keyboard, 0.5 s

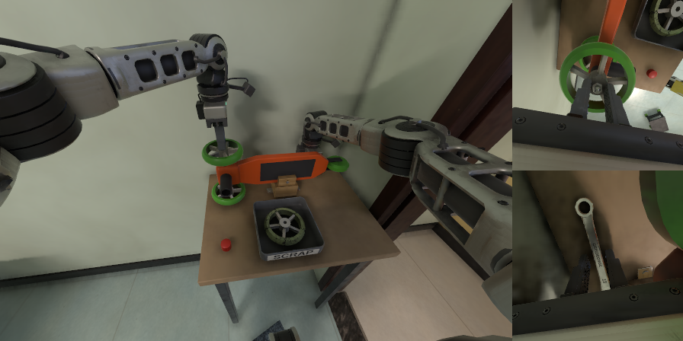R 195 443 527, 0 100 -1, 13 -1 -99, 24. L -96 249 416, 0 100 0, 15 0 -99, 21. Base. Head -11 40. Camera 468, 0 65 76, 100 0 0

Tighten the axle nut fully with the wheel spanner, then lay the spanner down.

R> f10 x24 L> q13 x21
